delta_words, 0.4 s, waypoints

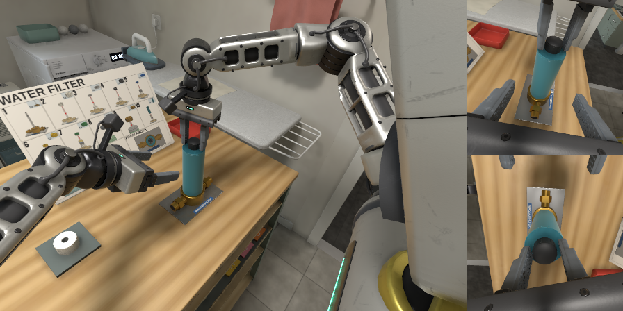R -53 371 500, -1 100 0, -93 -1 36, 39. L -121 384 413, 52 50 69, 80 0 -60, 84. Base. Camera 584, 8 63 78, 99 -13 0

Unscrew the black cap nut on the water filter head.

R right 0 ccw 7 close 39 B500500500
